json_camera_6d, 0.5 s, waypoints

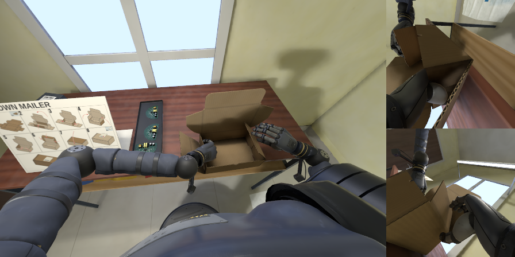R 277 35 576, -68 -25 69, -57 -42 -71, 71, tips 15 4 124, 21 90 125, 4 90 125, -12 90 122, -27 91 108. L 48 97 634, -18 -19 97, -98 4 -17, 0, tips 15 -37 125, 20 -50 125, 3 -48 123, -12 -47 120, -27 -48 108. Base. Head -16 54. Camera 1408, 0 -59 -81
{"right": {"position": [0.277, 0.035, 0.576], "rotation": [-0.460, 0.876, -0.145, -0.566, -0.415, -0.712], "gripper": 0.071, "thumb": [0.015, 0.004, 0.124], "index": [0.021, 0.090, 0.125], "middle": [0.004, 0.090, 0.125], "ring": [-0.012, 0.090, 0.122], "little": [-0.027, 0.091, 0.108]}, "left": {"position": [0.048, 0.097, 0.634], "rotation": [0.003, 0.982, 0.189, -0.984, 0.037, -0.173], "gripper": 0.000, "thumb": [0.015, -0.037, 0.125], "index": [0.020, -0.050, 0.125], "middle": [0.003, -0.048, 0.123], "ring": [-0.012, -0.047, 0.120], "little": [-0.027, -0.048, 0.108]}, "base": [0.000, 0.000, 0.000], "head": [-0.281, 0.944]}

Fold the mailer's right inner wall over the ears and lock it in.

{"right": {"position": [0.258, 0.032, 0.599], "rotation": [-0.282, 0.959, 0.011, -0.818, -0.235, -0.525], "gripper": 0.064, "thumb": [0.015, 0.011, 0.125], "index": [0.021, 0.087, 0.126], "middle": [0.004, 0.088, 0.125], "ring": [-0.012, 0.088, 0.122], "little": [-0.027, 0.090, 0.109]}, "left": {"position": [0.042, 0.106, 0.648], "rotation": [-0.007, 0.984, 0.177, -0.980, 0.028, -0.195], "gripper": 0.000, "thumb": [0.019, -0.072, 0.108], "index": [0.019, -0.033, 0.117], "middle": [0.004, -0.044, 0.121], "ring": [-0.012, -0.046, 0.120], "little": [-0.027, -0.048, 0.109]}, "base": [0.000, 0.000, 0.000], "head": [-0.280, 0.943]}
